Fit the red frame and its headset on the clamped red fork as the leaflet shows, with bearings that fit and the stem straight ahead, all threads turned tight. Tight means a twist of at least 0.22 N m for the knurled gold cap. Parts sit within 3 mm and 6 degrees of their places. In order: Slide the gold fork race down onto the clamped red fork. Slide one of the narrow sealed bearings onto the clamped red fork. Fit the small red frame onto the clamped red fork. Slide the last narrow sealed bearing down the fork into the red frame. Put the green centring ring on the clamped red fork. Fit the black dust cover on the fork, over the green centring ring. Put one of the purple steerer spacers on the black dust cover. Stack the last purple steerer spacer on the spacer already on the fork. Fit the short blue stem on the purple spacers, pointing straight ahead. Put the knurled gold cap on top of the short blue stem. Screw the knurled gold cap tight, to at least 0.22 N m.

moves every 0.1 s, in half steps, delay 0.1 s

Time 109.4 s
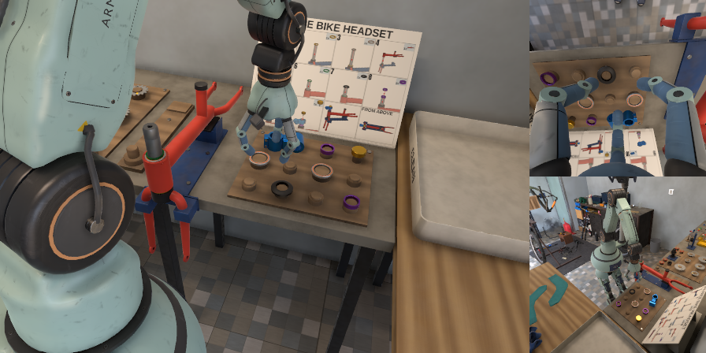C541 R509621403499600500431499573063t500460647i534520647m466520647e478492361

R520566503501494498500
R504540501
R500518500
R500508500
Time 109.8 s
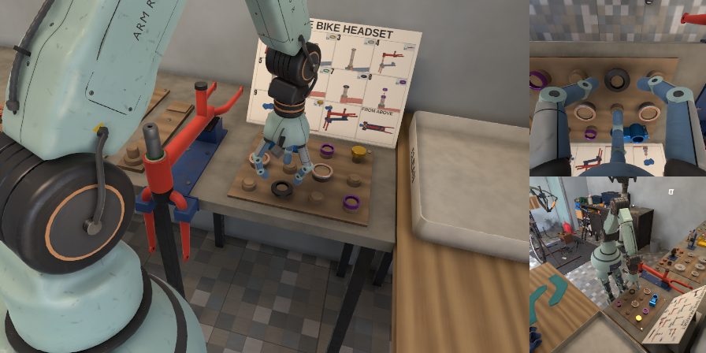C541 R513633404499600500429500570063t500460647i534520647m466520647e483498367

hold
hold
hold
R499514497
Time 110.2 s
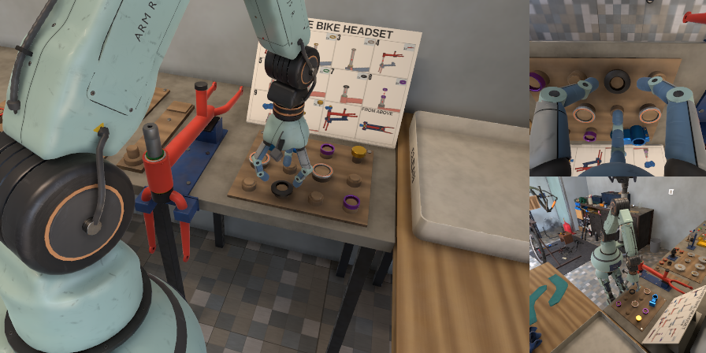C541 R513633404500600500429500570063t500460647i534520647m466520647e484498367

R499528497
R500534500
R500536500
R500530500
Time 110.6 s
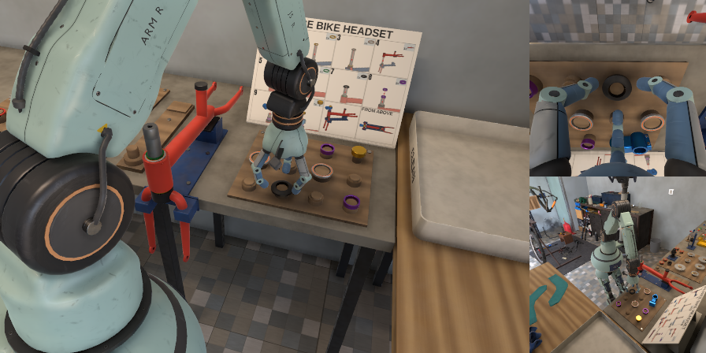C541 R513640403500600500429500570063t500460647i534520647m466520647e486502371

R500522500
R500512500
hold
R500500500
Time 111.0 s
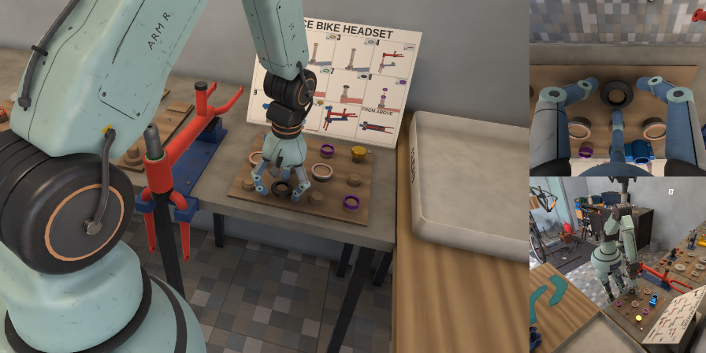C541 R513643403500600500429500570063t500460647i534520647m466520647e487504372

Rt500505500i491495500m505497500
hold
Rt500505500i496498500
Rt500505500i497499500m505497500
Rt500502500i499500500m502499500
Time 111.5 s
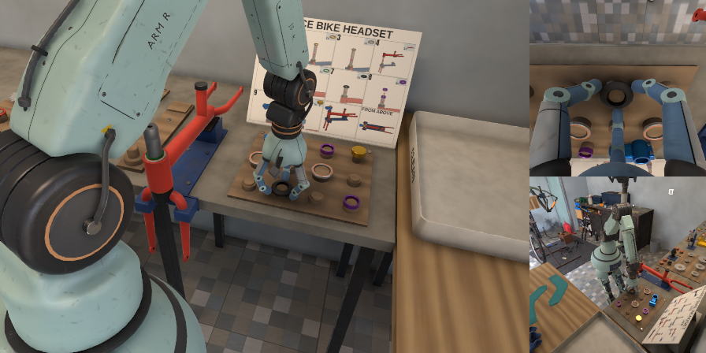C541 R513643403500600500429500570049t500467647i527516647m471517647e487504372

Rt500504499i494496498m505497498
Rt500508497i489493496m510494496
Rt500511496i485491494m514492494
Rm513493496
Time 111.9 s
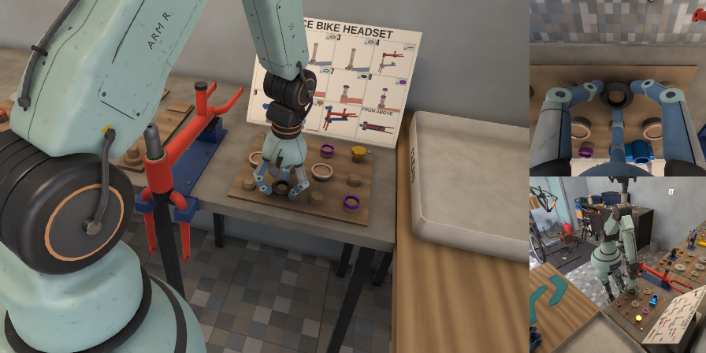C541 R513643403500600500429500570044t500469646i525514646m473515646e487504372

Ri487493495
hold
Rm513492495
hold
R500490500
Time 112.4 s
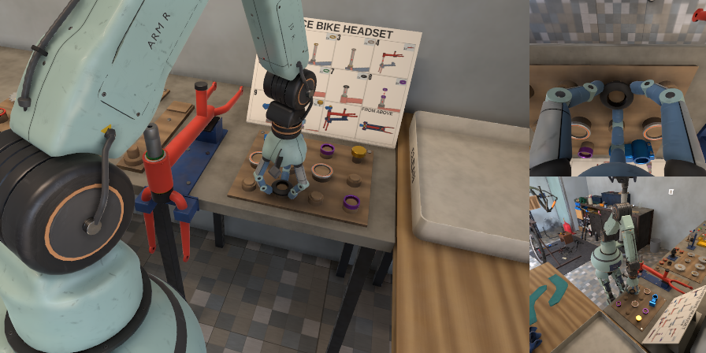C541 R513643403500600500429500570044t500469646i525515646m473515646e487504372

R500470500
R491444497
R473416493
R450404492
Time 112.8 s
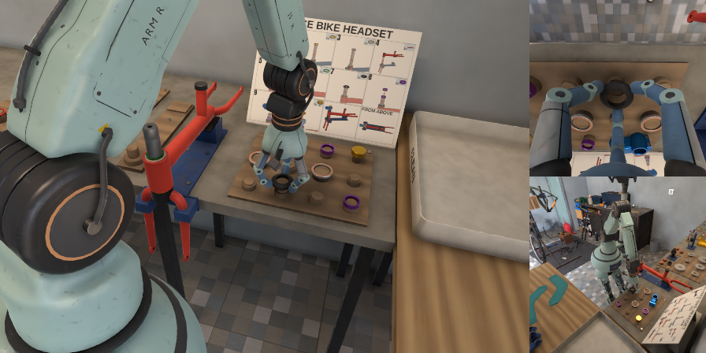C541 R511634403500600500429500570044t500469646i525515646m473515646e481496366

R432406490500500500500
R422414486
R412420485
R406424485
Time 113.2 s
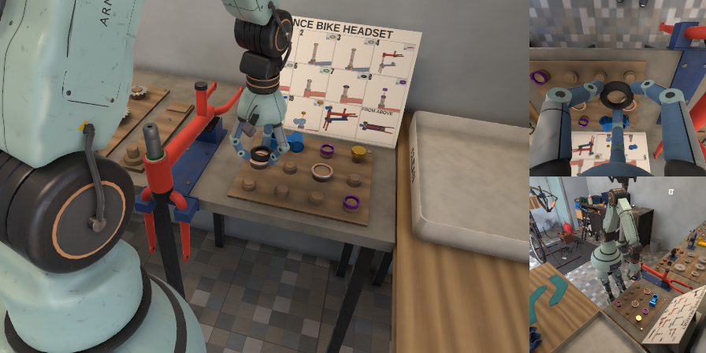C541 R496614401501600501429500570044t500469646i524515646m473515646e466483351

R404430485
R402434484
R398438484
R394444483
